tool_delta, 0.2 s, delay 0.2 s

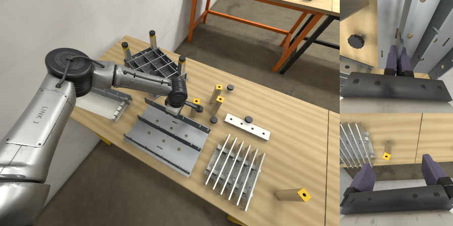R 539 395 53, 0 100 0, 92 0 -39, 94. L 26 604 343, 0 100 0, -49 0 -87, 5. Base. Head 23 60. Camera 705, 0 87 50, 100 0 0

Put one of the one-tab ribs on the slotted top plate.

R500500500 L500502545500500500495 B500500500
